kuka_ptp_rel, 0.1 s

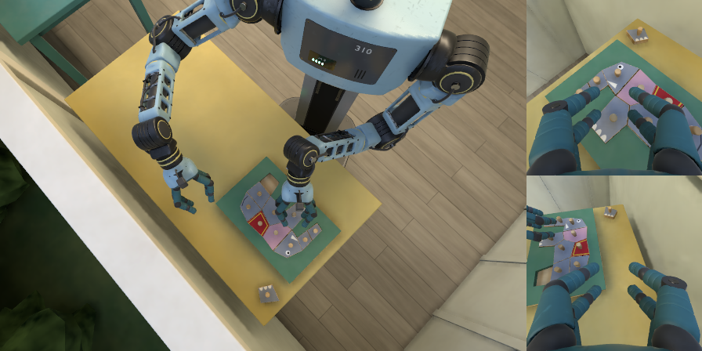R joints 22 53 -19 107 80 -66 59, 527 -212 147, 41 58 -70, 82 -57 0, 38, tips 19 -27 131, 19 27 131, -19 27 131, -19 -27 131. L joints 9 -5 -44 110 -34 -98 143, 467 45 85, 62 24 -75, 35 -94 -1, 38, tips 19 27 131, 19 -27 131, -19 -27 131, -19 28 131. Torso joints 680. Base. Camera 571 0 976, -20 -9 -97, -38 92 -1

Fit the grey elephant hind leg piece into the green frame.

R: GRIP(37.8)
L: PTP_REL {A1 2.14, A2 -0.22, A3 1.75, A4 -1.89, A5 1.95, A6 1.77, A7 -1.73}
L: GRIP(37.8)
L: SET_ring({ring_x 0.0, ring_y -0.9, ring_z 0.1})
